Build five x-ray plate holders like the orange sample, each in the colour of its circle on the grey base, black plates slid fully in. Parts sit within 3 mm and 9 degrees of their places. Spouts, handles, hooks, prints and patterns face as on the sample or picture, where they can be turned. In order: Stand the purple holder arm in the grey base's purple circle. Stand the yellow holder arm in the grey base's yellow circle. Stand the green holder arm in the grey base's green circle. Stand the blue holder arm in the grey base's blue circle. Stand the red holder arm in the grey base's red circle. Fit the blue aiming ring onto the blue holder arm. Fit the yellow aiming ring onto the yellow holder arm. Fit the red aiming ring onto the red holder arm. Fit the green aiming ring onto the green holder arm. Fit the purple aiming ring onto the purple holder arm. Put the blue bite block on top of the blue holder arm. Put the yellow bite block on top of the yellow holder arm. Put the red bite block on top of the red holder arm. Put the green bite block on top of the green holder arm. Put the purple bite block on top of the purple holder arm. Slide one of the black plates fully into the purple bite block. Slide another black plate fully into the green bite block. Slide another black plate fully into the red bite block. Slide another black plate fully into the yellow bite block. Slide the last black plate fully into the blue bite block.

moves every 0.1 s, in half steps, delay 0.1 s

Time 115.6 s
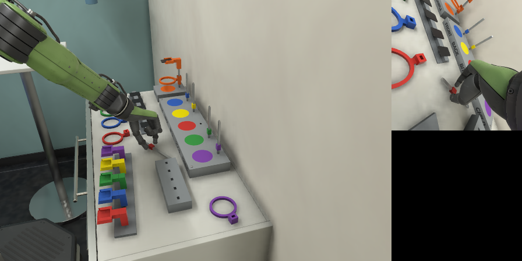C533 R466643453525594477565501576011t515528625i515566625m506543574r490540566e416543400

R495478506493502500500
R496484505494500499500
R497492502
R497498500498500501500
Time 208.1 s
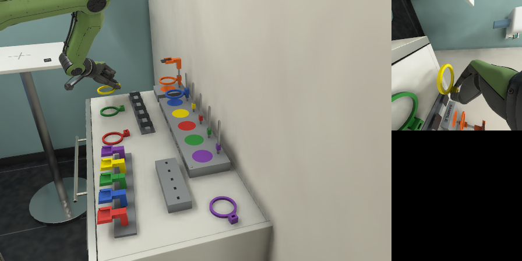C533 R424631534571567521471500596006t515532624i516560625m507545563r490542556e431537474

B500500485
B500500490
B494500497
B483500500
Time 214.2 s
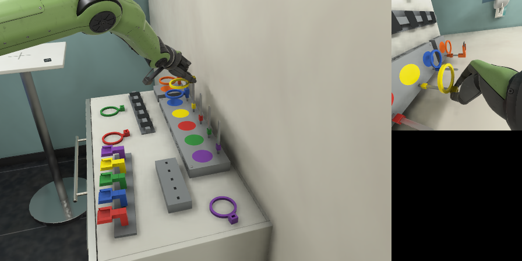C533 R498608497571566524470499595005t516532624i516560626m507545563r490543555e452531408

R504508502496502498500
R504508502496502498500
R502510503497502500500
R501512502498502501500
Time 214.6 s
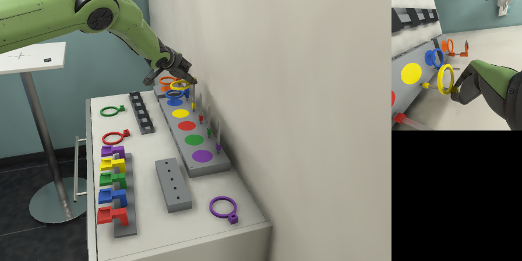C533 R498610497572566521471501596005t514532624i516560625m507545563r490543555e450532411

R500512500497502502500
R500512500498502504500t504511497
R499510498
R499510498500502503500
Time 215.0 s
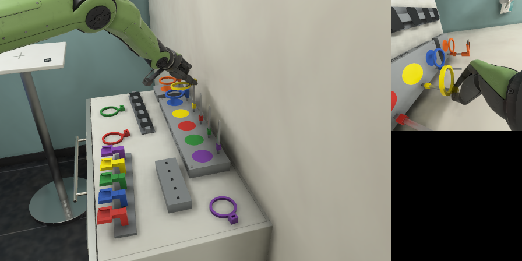C533 R498611498572567519472502596005t513532624i516560625m507545563r490543555e449532414

R499508498
hold
hold
hold
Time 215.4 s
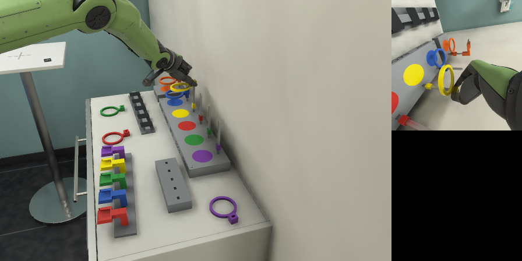C533 R498612498571568518473502596005t514532624i516560625m507545563r490543555e448532414

R499502498500500503500t505511497
R499502498501500504500
R500500497502502503500
R502500496502502503500
R502502496502502503500
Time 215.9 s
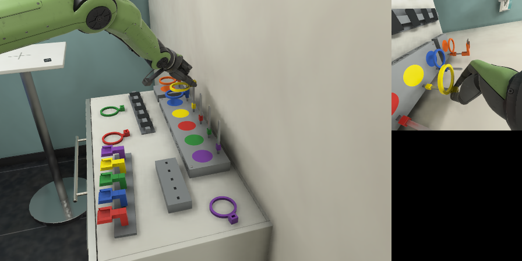C533 R498612498570569519474501597006t515532624i516560625m507545563r490543555e449532413

R502504496
R500508497497500500500
R499512498496500498500
R497512500496500498500
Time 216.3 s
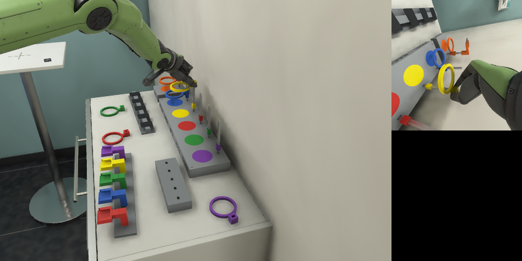C533 R498612497570569518475500597006t516532624i516560625m507545563r490543555e449532413

R497512500496498498500
R497510500
R497508500
hold
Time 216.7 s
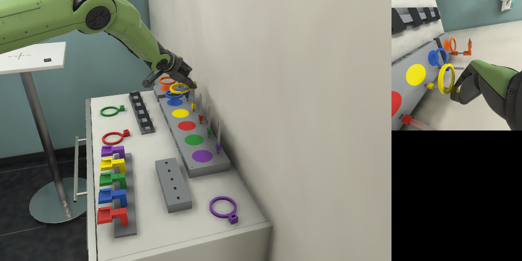C533 R498613497571568518474502597006t516532624i516560625m507545563r490543555e448533414

hold
hold
R500510500
R500522500e500518500
R499538498e502536496
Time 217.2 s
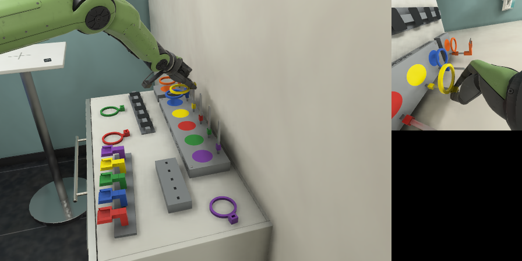C533 R498614497571568517474503597006t516532624i516560625m507545563r490543555e448533415

R502554499e498546501
R502560499e495548506
R500558500e496548505
R500550500e502544499
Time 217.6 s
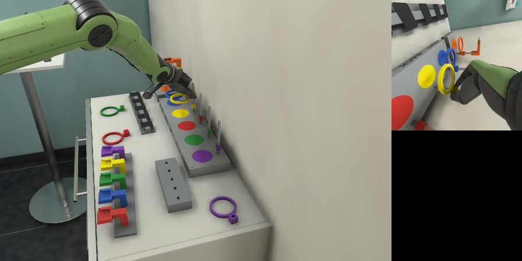C533 R498626497571568517475503597006t515532624i516560625m507545563r490543555e447544415

R500534497e505534494
R500518497
hold
hold
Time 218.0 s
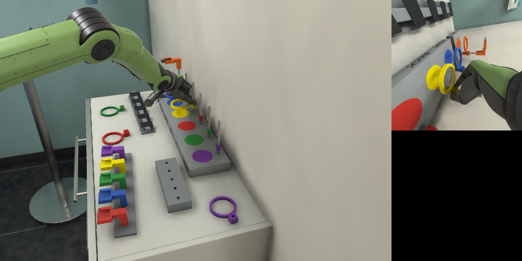C533 R498629497571568518474502597006t515532624i516560625m507545563r490543555e448549415

hold
hold
Rt502507499i501492498
R499506498t500502500i500498500
Rt500499500i500501500
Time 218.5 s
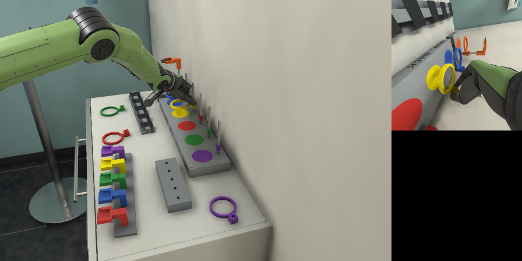C533 R498629497571568517474502597006t515531624i516560626m507545563r490543555e448548415

R498504497501500502500t501498500i500502500
R494494495507502503500t501497499i500503499
R487482495515504504500t501495500i500506500m500500501r500499501
R475472493521506502500t500494500i500509500m500499505r500498505
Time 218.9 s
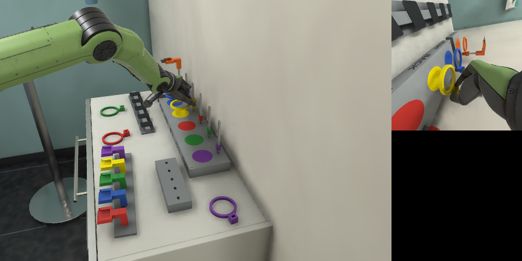C533 R497629497570569519475499597010t516528624i515563625m507545563r490543555e449548413

R464468491524508500500m500499504r500497506
R456470489521506492500m500498508r500498506
R450476484513504484500m499499507r500499505
R438486475505502479500r500500504
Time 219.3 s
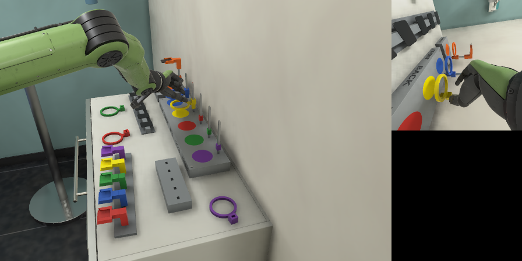C533 R489623495573563526480484597019t515523624i515571626m507543570r490540562e455547404

R428494467498500477500
R415500459493494476500m500501501
R406506453486488476500r500500501
R404512450482484478500m500500501
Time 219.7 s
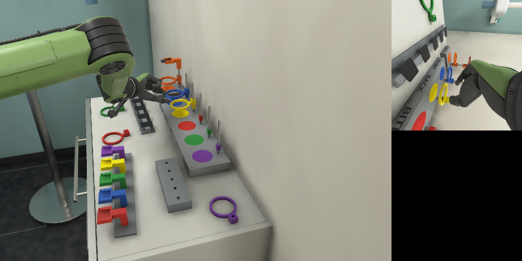C533 R472621487582550526475491596019t515523624i516572626m506543573r490540565e458549399

R405514451479480480500m500500501
R405516454478476486500
R408520455480474492500
R421530453482476503500
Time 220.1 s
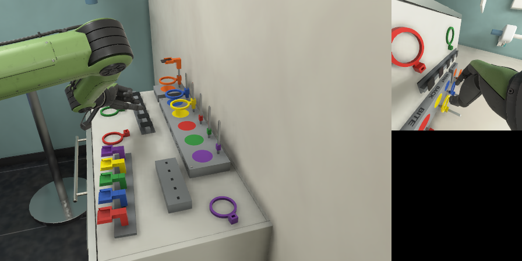C533 R452624477584544533459509591019t515523624i516572626m506543574r490540566e458549398

R439538457485482513500
R468538471496496525500
R492534489503508529500
R502526499505512528500
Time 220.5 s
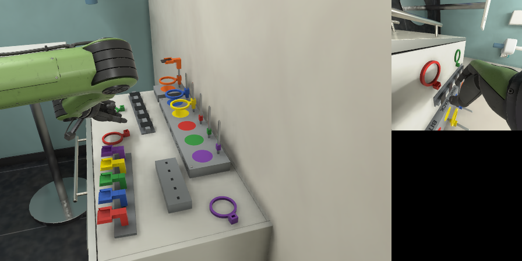C533 R440632469575556536451510586019t515523624i516572626m506543574r490540566e461557392

R501516502506510523500
R500508500504506512500
R500502500
hold
